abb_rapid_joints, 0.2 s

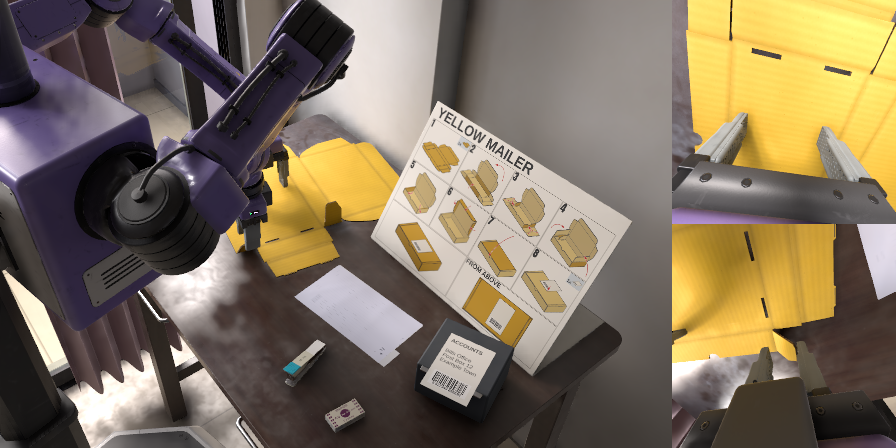R joints 115 -2 36 109 -70 -33 127, 376 -13 59, 4 8 -100, -42 -90 -9, 34. L joints 98 10 36 75 -48 -51 -51, 534 115 15, 0 0 -100, 92 -40 0, 91. Torso joints 776. Base. Camera -249 -766 957, 56 48 -67, 65 -76 0
T_ROB_R: MoveAbsJ [114.6,-1.6,36.5,109.4,-70.3,-33.5,127.3], vmax, fine, tool0;
T_ROB_R: g_MoveTo 34.1;
T_ROB_L: MoveAbsJ [97.5,9.8,36.1,75.0,-48.1,-50.5,-51.3], vmax, fine, tool0;
T_ROB_L: g_MoveTo 90.6;
Set_torso [775.9];
Set_base [0.0,0.0,0.0];

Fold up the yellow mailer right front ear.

T_ROB_R: MoveAbsJ [113.8,-1.8,39.7,105.6,-69.0,-33.7,125.7], vmax, fine, tool0;
T_ROB_R: g_MoveTo 34.0;
T_ROB_L: MoveAbsJ [96.0,9.5,36.0,73.7,-48.3,-50.0,-51.8], vmax, fine, tool0;
T_ROB_L: g_MoveTo 90.5;
Set_torso [774.0];
